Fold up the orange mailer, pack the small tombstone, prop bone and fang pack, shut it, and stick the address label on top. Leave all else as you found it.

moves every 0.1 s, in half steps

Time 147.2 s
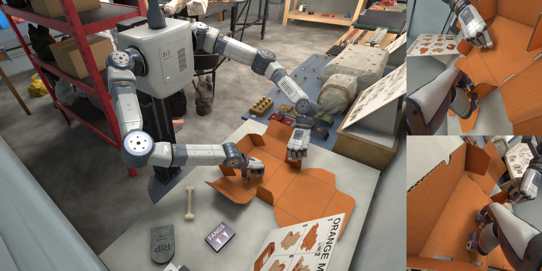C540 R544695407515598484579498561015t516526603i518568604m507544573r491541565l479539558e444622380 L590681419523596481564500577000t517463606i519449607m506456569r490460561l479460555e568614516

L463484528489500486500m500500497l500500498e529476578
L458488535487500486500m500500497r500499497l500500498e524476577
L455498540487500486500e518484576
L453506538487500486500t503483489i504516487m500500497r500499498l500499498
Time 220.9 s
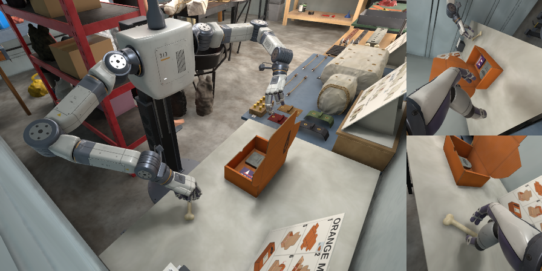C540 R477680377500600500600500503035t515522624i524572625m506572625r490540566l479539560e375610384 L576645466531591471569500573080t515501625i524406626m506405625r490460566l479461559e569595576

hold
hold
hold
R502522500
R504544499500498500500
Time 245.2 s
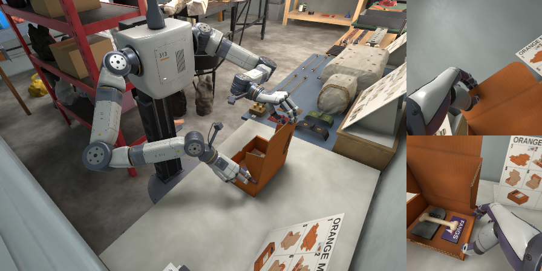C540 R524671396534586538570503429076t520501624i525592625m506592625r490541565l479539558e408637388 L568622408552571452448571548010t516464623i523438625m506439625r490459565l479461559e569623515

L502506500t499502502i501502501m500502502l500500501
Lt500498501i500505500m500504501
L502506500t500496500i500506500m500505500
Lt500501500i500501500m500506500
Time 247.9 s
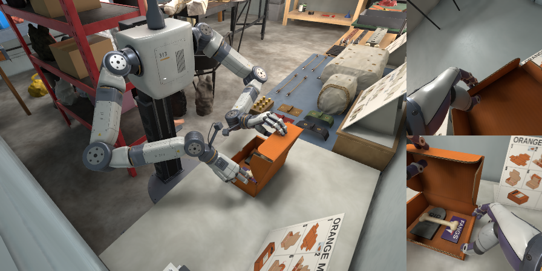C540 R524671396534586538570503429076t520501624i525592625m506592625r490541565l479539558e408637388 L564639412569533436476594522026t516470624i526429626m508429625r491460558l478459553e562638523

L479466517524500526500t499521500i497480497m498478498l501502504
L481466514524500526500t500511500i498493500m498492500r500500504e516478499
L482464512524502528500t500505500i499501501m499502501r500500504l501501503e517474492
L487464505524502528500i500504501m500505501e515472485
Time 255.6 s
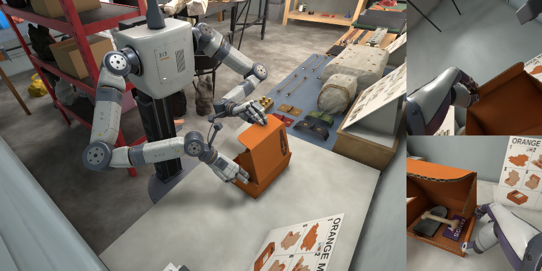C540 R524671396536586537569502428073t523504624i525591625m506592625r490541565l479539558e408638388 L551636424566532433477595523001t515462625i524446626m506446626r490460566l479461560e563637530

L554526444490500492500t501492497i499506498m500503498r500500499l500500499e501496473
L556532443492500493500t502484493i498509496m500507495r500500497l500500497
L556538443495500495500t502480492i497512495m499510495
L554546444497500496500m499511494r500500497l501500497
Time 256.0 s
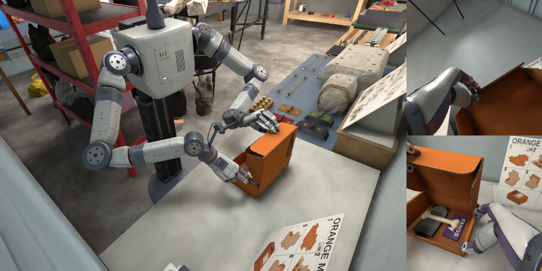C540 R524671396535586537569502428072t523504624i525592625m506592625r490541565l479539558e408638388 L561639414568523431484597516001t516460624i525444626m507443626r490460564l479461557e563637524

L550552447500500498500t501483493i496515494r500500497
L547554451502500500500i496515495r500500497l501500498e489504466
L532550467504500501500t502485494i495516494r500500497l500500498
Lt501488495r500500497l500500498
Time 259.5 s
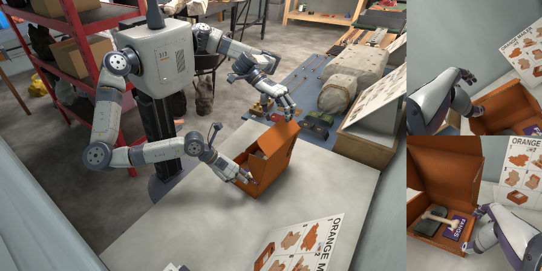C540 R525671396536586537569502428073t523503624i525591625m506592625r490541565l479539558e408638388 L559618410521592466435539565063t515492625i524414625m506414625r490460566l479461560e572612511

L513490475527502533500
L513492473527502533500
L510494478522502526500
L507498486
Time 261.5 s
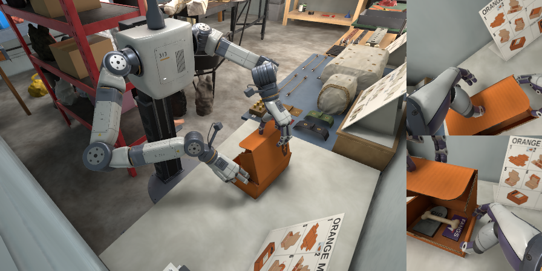C540 R525671396536586537569502428073t523503624i525591625m506592625r490541565l479539558e408638388 L555639409483599497430490571063t516493625i524414625m506414625r490460566l479461560e568617503

L476542523t499499500
L486530513
Lt499498500
L504506497
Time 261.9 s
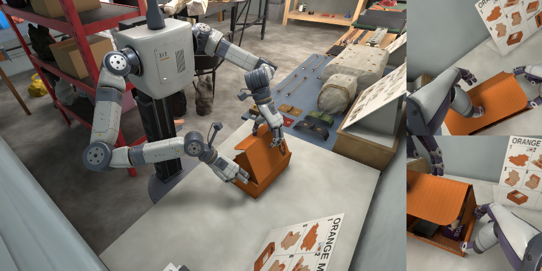C540 R524671396536586537569502428073t523504624i525591625m506592625r490541565l479539558e408638388 L551644412483599497430490571064t515493624i524414625m506414625r490460566l479461560e568620506

Lt499497500
hold
L500516500
L492534510
L485548515498500498500t499497500e499520525
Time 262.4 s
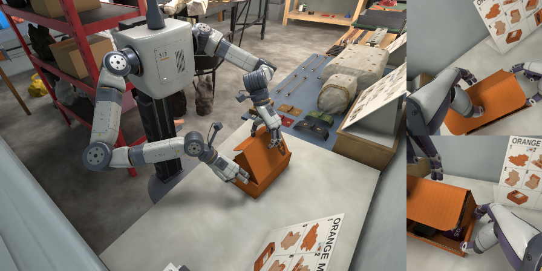C540 R524671396536586537569502428073t523504624i525591625m506592625r490541565l479539558e408638388 L549647414483599498430490571063t515493624i524414625m506414625r490460566l479461560e567621507

L485550517492500493500
L487548515485500487500
L489544515479500480500t499496500
L492534510482500483500t499495500
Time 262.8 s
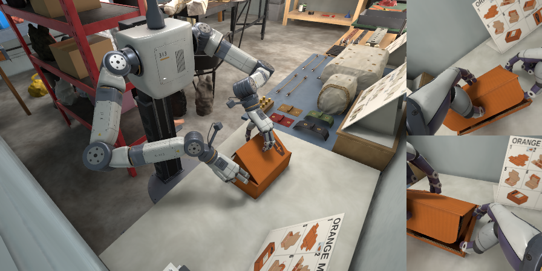C540 R524671396536586537569502428073t523504624i525592625m506592625r490541565l479539558e408638388 L546655418493599487430504571065t515494624i524414625m506414625r490460566l479461560e567627514

L498520502490500490500
L504510497t499494500
hold
Lt499494500
Lt499494500
hold
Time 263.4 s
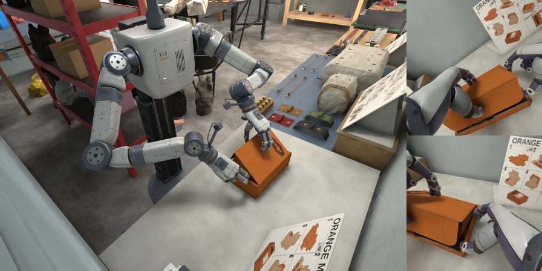C540 R524671396535586537569502428073t523504624i525592625m506592625r490541565l479539558e408638388 L545656418495599485430508571064t515493624i524414625m506414625r490460566l479461560e566629517

L507506494500500498500t499493500
L507506494497500496500
L507508494t500493500
L505518497502500502500
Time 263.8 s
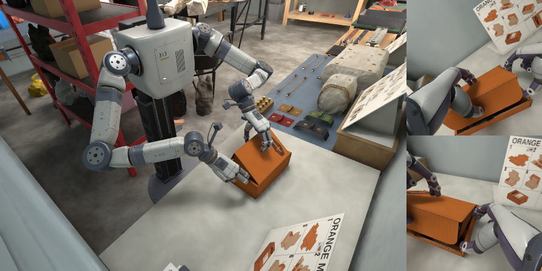C540 R524671396535586537569502428073t523504624i525592625m506592625r490541565l479539558e408638388 L545657418496599484431509571063t515492624i524414625m506414625r490460566l479461560e566629517

L504530497505500505500
L500540500505500505500
L500540502t500493501
L502528500
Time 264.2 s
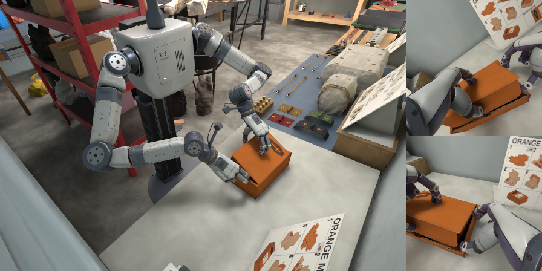C540 R524671396535586537569502428073t523504624i525592625m506592625r490541565l479539558e408638388 L544662419494599486431506572064t514493624i524414625m506414625r490460566l479461560e565631518

hold
L507512494502498502500
L507512494t501495500i500503501m500502501
Lt501491499i499505500m500504500r500499498l500499498
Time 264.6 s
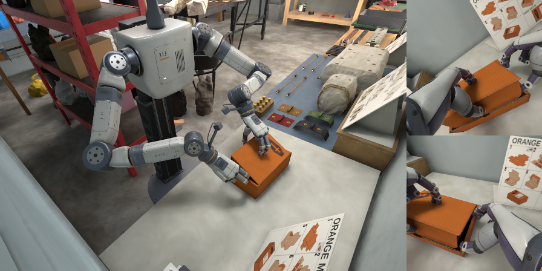C540 R524671396535586537569502428073t523504624i525592625m506592625r490541565l479539558e408638388 L544663419495599485430507571064t514494625i524416626m507414624r490460566l479461560e565632518

L505514497498500498500t501485499i499508500m500507500r500500497l501500497
L502520500490500492500t501483499l501499497
L500526502485500485500t501486499i500504500m500507500r500500497l501499497
L499526504482500483500t501492500i500501500m499505500r500500497e493518524
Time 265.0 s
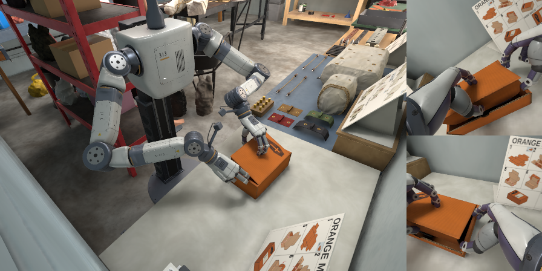C540 R524671396535586537569502428073t523504624i525592625m506592625r490541565l479539558e408638388 L543665420503597477431518570057t515490624i523421625m507414625r491460562l479460556e564634521

R500518502501502506500t492498500l500500501 L494522509485500485500t500497500m500502500r500500499l500500499e495514524
R502502502501508506500t492497500i499501500m500501500r500500501 L485516517490500490500t500501500i500499500m500499500r500500502l500501501
R497480495501510504500t493496500i499502500m500502500 L478516523498500498500t499503500i500497500m500497500
R484454483500508502500t495495500m500503500 L476520523508500509500t499505500i500496500m500496500
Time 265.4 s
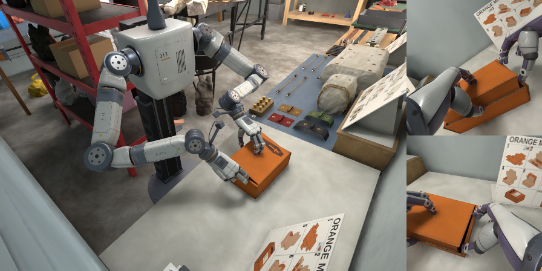C540 R524669395535587536566504425077t516501624i524593625m506593625r490541566l479539559e408638388 L540668423508596472432526569062t515492624i524417625m507411625r491460563l479461556e563637525

R479446480 L480526521515500515500t500504500l500500501
R485468489 L488532511520500518500t500502500
L496530503518500517500
L500520500513500512500m500503500
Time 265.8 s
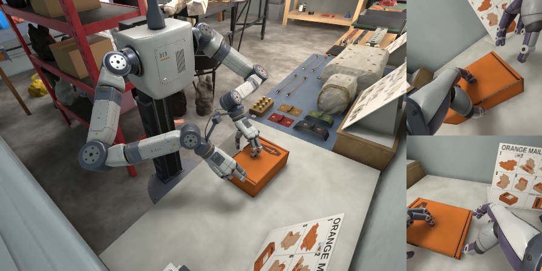C540 R521663393536587535565504424080t515499624i524594625m506594625r490541566l479539559e406635386 L538672426498598482431512571068t515495624i524416625m507408624r491460563l479461557e562637525

hold
Lm499503501
Lm499504501
Lm499505502
hold
R502502498 Lm499506502
hold
R503504495
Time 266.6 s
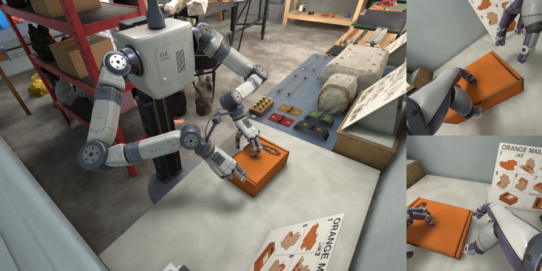C540 R522663393536587535565504424080t515499624i524594625m506594625r490541566l479539559e406635386 L538672426497598483430511571068t515495624i524416625m507408624r491460563l479461557e563637524

R502502498 Lm499506501
Lm499507501
hold
R500498498t500507500i500492500m500494500 L500506502t500495500i500505500m499509501r499500503l500500503
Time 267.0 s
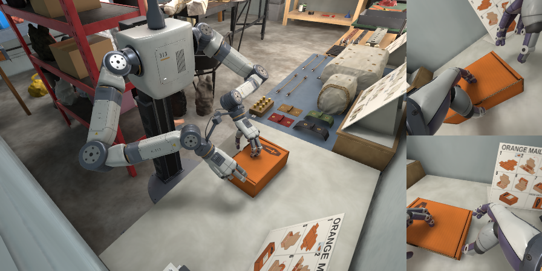C540 R522663393536587535565504424080t515499624i524594625m506594625r490541566l479539559e406635386 L538672426497598483430511571068t515495624i524416625m507408624r491460564l479461557e563637524

R494478493t500513500i500486500m500488500 L500470502m499506501
R484458483498500500500t500513500i500486500m500488500 L502434502502502502500t500495500i500505500r500500502e519468484
R459464462485504499500t500512500i500487500m500488500 L514432497498516498500t500496500i500505500m500505500
R435486442473506497500t500511500i500488500m500488500 L524462497497530496500t500496500i500505500m500505500
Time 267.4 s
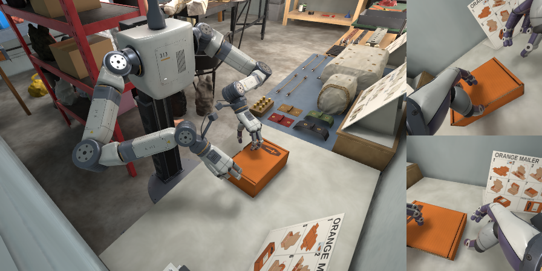C540 R516657387536588529564499423048t515515624i524576625m506579625r490541566l479539559e403631385 L539662426496599483435510576054t515489624i523423625m506416625r490460566l479461560e566632523

R420502431465508497500t500510500i500490500m500488500e413468502 L530486498497538496500t500496500i500505500m500505500
R422502428465508497500t500509500i500496500m500495500e413464506 L534490497497540496500t500496500i500505500m500505500
R424504428465508497500t500502500i500497500m500495500e417464511 L534490497497542495500t500496500i500505500m500505500
R422506428465508497500t500503500e420464517 L534490497497542495500t500496500i500505500m500505500
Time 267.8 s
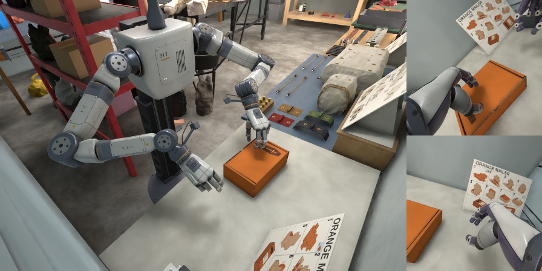C540 R501658372540592505559478422031t515523624i524568625m506569625r490541566l479539559e386625386 L546660425495598483460514590043t515484624i523429625m506422625r490460566l479461560e570625531

R420508429463508498500t500501500i499500500m500499500e424464520 L532490497495540495500t500496500i500505500m500505500
R420506429463510498500t500509499i499497500m500497499r500500499l500500499e429464521 L532492497495540497500t500496500i500505500m500505500
R422506430465510497500t500503499i500499500m500498499r500500501l501500500 L532492497497542496500t500495500i500505500m500505500
R424506430465510497500t500508498i500496499m500495499r500500499l500500499 L534492497497542495500t500495500i500505500m500505500
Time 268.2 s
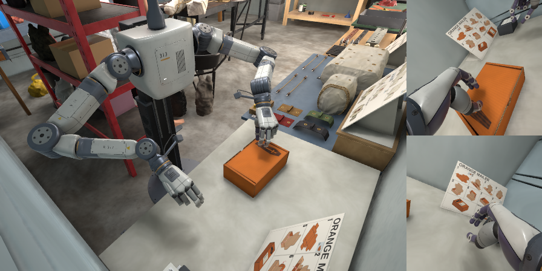C540 R485659356541589479554458427022t515529624i523566625m506566624r490540566l479539559e371617389 L552658425493598483487516598031t515479624i524436626m506429625r490460566l479461560e574618537

R424508428465508497500t500498501i501501501m500501501r500500501l500500501 L534490495495540495500t500495500i500505500m500505500
R422508428465508497500i500502501 L532490497495540495500t500495500i500505500m500505500
R422510428463508498500 L532490497497540495500t500495500i500506500m500505500
R424510428463510498500t500498500e471478516 L534490497497540495500t500495500i500506500m500505500
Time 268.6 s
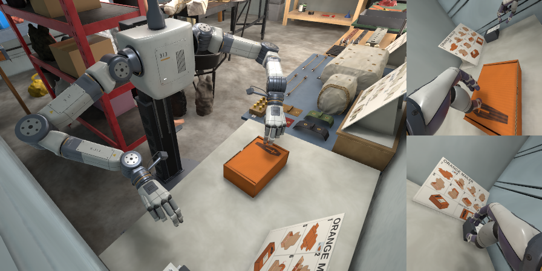C540 R470660341541580456549440437025t515527625i523567626m506567625r490540566l478539560e361611394 L559656424492598482515519597019t515473625i524442626m506435625r490460566l479461560e576613538

R424508428463510498500e479486515 L534492495497540496500t500495500i500506500m500505500
R423508426463510498500 L534490495497542495500t500495500i500506500m500505500
R421510427463508498500 L532490495495542495500t500495500m500505500
R426508432467508497500 L528490496495540495500t500495500m500505500
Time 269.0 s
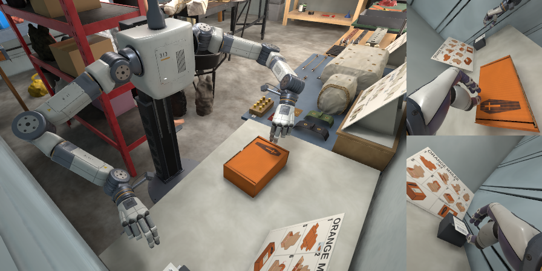C540 R456661327539567437544426449026t515526624i523567626m506568626r490540566l478539560e357610397 L565654423490598482539521590008t515468625i524448626m506441626r490460566l479461560e576612534

R452506457477506499500 L518494498497526496500t500495500m500505500
Lt500495500m500505500
Lt500494500m500505500
R502498500500500500500 Lt500494500m500504500
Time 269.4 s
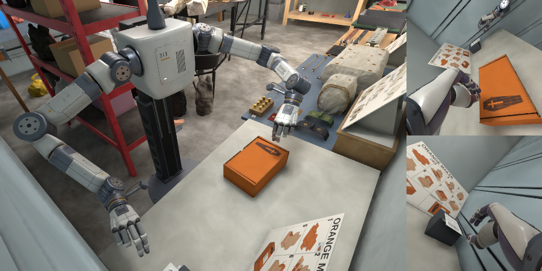C540 R450662321538560430543421456026t515526624i523567626m506568626r490540566l478539560e357612398 L567653423490598482549521584000t515461625i524449626m506448626r490460566l479461560e576613531

Lt500497499i500502499m500502499
Lt501491497i499505498m500504498r500500498l500500499
R500500500 Lt501485494i498508497m499507496r500500497l500500497
Lt501492497i499504498m500504498r500500497l501500497
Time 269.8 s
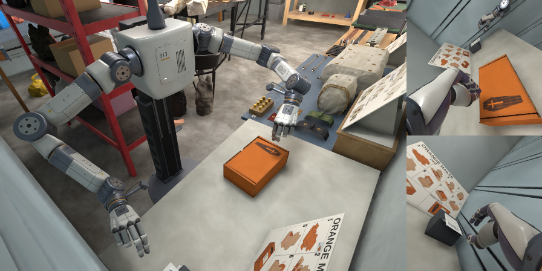C540 R450662321538560430543421455026t515526624i523567626m506568626r490540566l478539560e357612398 L567653423490598482549521584000t515457624i524450625m506450625r490460564l478461558e576613531

R498496500 L498500502t500497499i499502499m500501499r500500497
Lr500500497l501499498
L498500502m500501500l500500498
Lr500499498l500499498
Ll500500499
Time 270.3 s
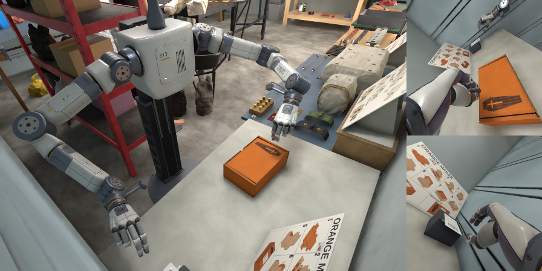C540 R450661321538560430543421455026t515526624i523567626m506568626r490540566l478539560e357611398 L567653423490598482549521584000t515458624i524450625m506449625r490459560l479460555e576613532

hold
R507514494497500496500
R526544476492500491500
R545568462487500488500e560620514
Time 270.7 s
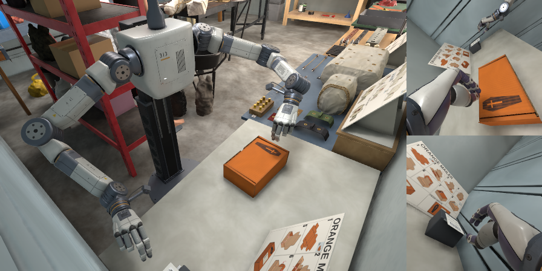C540 R453666318540557428540418458026t515526624i523567626m506568626r490540566l478539560e359618399 L567653424490598482549521584000t515458624i524450625m506449625r491459560l479460554e576613532

R552564456490498490500
R551542459493498495500 Lr499500500
R544520464498500498500
R533508473
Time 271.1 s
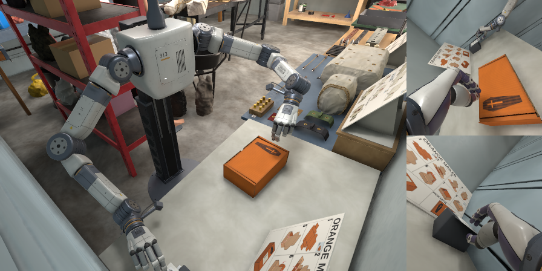C540 R463674310543552426537415462026t515526624i523567626m506568626r490540566l478539560e372634399 L567653423490598482549521585000t515458624i524450625m506449625r490459560l479460554e576613532

R517502484
hold
hold
Rt500505500i500493500m500495500
hold
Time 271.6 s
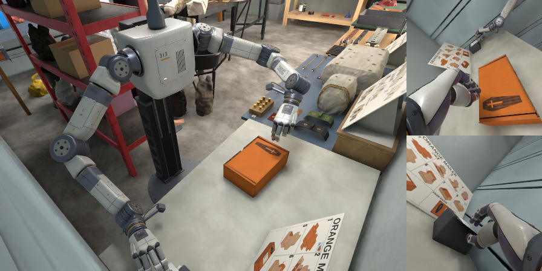C540 R464674309543552426537415462024t515527624i523566626m506567626r490540566l478539560e375636399 L567653423490598482549521584000t515458624i524450625m506449625r490459560l479460554e576613532

Rt500505500i500493500m500494500
Rt500504500i500493500m500494500
R500500500t500504500i500493500m500494500
Rt500504500i500493499m500494499
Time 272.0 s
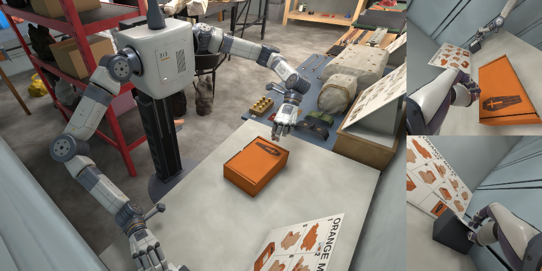C540 R464674309543552426537415462009t515533624i524557626m506559626r490540566l478539560e375636399 L567653423490598482549521584000t515458624i524450625m506449625r490459560l479460554e576613532

Rt500504500i500494499m500494500
Rt500504500i500498499m500495500
Rt500505500m500495500
Rt500503499i499497499m500499499
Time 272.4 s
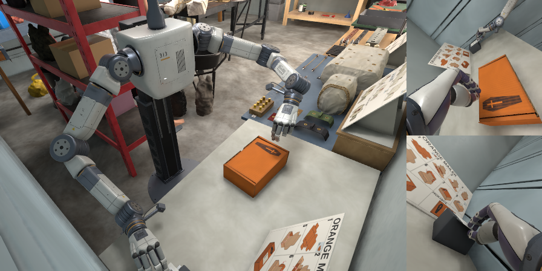C540 R464674309543552426537415462004t515535625i524555626m506553626r490540566l478539560e375636399 L567653424490598482549521584000t515458624i524450625m506449625r490459560l479460554e576613532

Rt500508497i499493498m500496497r500500499l500500499
Rt501515494i498490496m499492495r500500497l501500497
Rt502521491i497487495m499489494
Rt502519492r500500497l501501497
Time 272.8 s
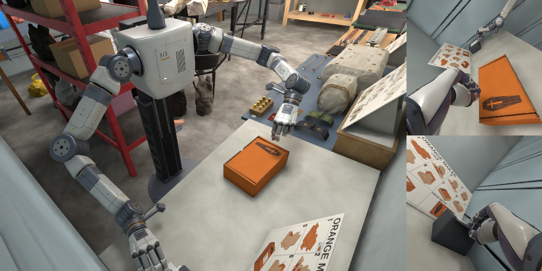C540 R464673309543552426537415462000t515539623i525553626m507553625r490540564l479539557e375636399 L567653424490598482549521584000t515458624i524450625m506449625r490459560l479460554e576613532

Rt502518493r500500497l501500498
Rm498489494r500500497l500500498
R499506504r500500497l500500498
R492504510t502516494r500500497l500500498
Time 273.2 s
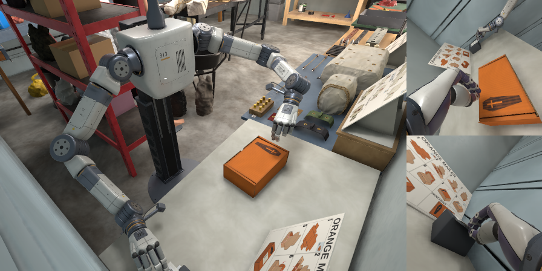C540 R464673309543551426536415462000t515540623i525553626m506552625r490540560l479540555e375636399 L567653424490598482549521584000t515458624i524450625m506449625r490459560l479460554e576613532

R481500518l500501498
R471494527r500501498l500501498
R464486534
R462478534t502517493i496488495m499491496r499501498l500501498
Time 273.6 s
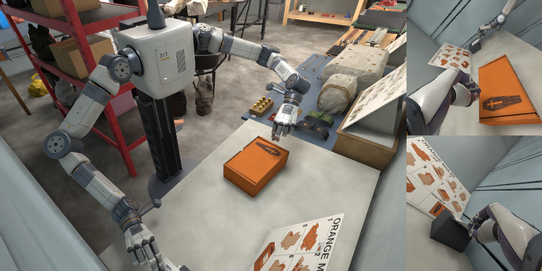C540 R460672313543552426537415462000t516540623i524551625m506550624r491541558l479541552e369632400 L566653424490598482549521584000t515458624i524450625m506449625r490459560l479460554e576613532

R462472534
R460464535
R459460537i497490496r500502499
R457456540
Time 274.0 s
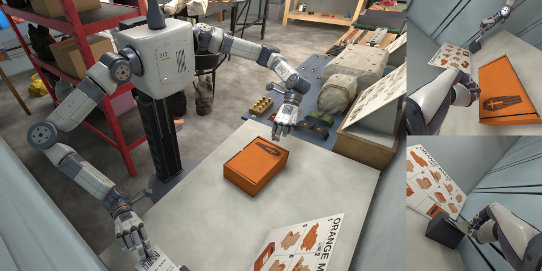C540 R452665320543552426537415461000t515540624i523550625m504550624r490542556l478541551e359621401 L567653423490598482549521584000t515458624i524450625m506449625r490459560l479460554e576613532

R464464534
R481480518
hold
Rt501518493
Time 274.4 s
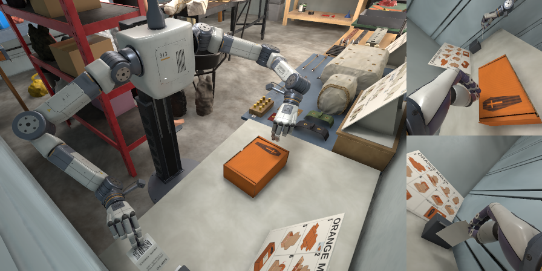C540 R447660325543552426537415462000t515540624i523551625m504550624r490543556l478542551e355611400 L567653424490598482549521584000t515458624i524450625m506449625r490459560l479460554e576613532

hold
R501500504
R526490525503500504500
R558480553508502509500e505500495
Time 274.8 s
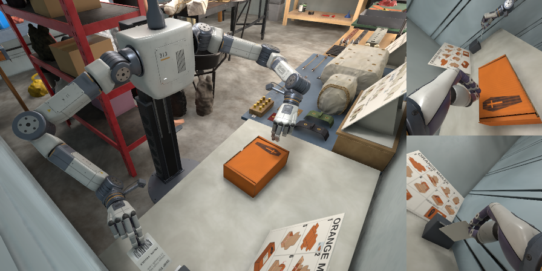C540 R448660326542553426537416461000t515540624i523550625m504550624r490543556l478542551e355611400 L566653423490598482549521584000t515458624i524450625m506449625r490459560l479460554e576613532

R581472573512502510500e509510494
R586470578513502512500e517526494
R586470578513502512500e522544497
R583470577513502512500e536554495
